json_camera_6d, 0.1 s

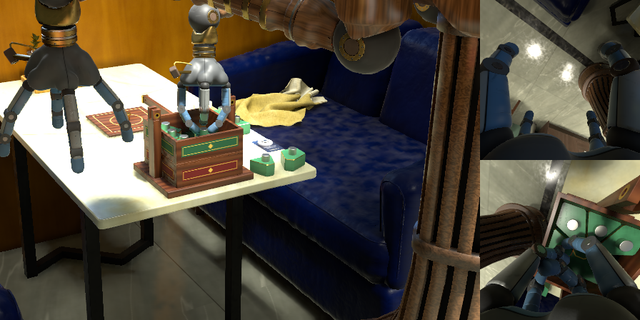R -94 -84 2079, -1 99 12, -9 -12 99, 0, tips 0 13 156, 18 0 178, 0 -25 113, -19 0 178. L -311 -35 1438, -2 92 39, -35 -37 86, 195, tips 0 110 179, 110 0 179, 0 -110 179, -110 0 179. Base. Camera 895, 2 -92 -39
{"right": {"position": [-0.094, -0.084, 2.079], "rotation": [-0.996, 0.000, -0.086, -0.085, -0.119, 0.989], "gripper": 0.000, "thumb": [0.000, 0.013, 0.156], "index": [0.018, 0.000, 0.178], "middle": [0.000, -0.025, 0.113], "ring": [-0.019, 0.000, 0.178]}, "left": {"position": [-0.311, -0.035, 1.438], "rotation": [-0.937, 0.121, -0.327, -0.348, -0.369, 0.862], "gripper": 0.195, "thumb": [0.000, 0.110, 0.179], "index": [0.110, 0.000, 0.179], "middle": [0.000, -0.110, 0.179], "ring": [-0.110, 0.000, 0.179]}, "base": [0.000, 0.000, 0.000]}

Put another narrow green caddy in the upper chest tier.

{"right": {"position": [-0.095, -0.074, 2.080], "rotation": [-0.996, -0.003, -0.086, -0.085, -0.121, 0.989], "gripper": 0.000, "thumb": [0.000, 0.014, 0.156], "index": [0.008, 0.000, 0.173], "middle": [0.000, -0.026, 0.113], "ring": [-0.009, 0.000, 0.174]}, "left": {"position": [-0.311, -0.035, 1.438], "rotation": [-0.937, 0.120, -0.328, -0.348, -0.369, 0.862], "gripper": 0.195, "thumb": [0.000, 0.110, 0.179], "index": [0.110, 0.000, 0.179], "middle": [0.000, -0.110, 0.179], "ring": [-0.110, 0.000, 0.179]}, "base": [0.000, 0.000, 0.000]}
